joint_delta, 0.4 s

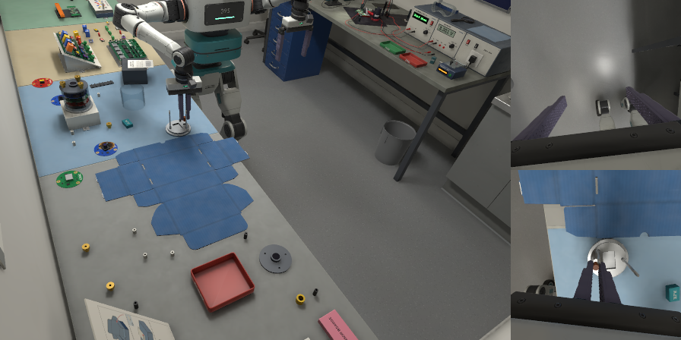R joints 112 53 -119 85 -76 80 -142, 514 -357 58, 0 0 -100, -18 -98 0, 12. L joints 122 29 -102 81 -63 98 -129, 491 155 235, 0 0 -100, 0 -100 0, 128. Torso joints 295. Base. Camera 1681 -834 948, -59 44 -68, 51 85 11

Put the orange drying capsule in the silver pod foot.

R492497475504500465502488 L500500500499500501500500
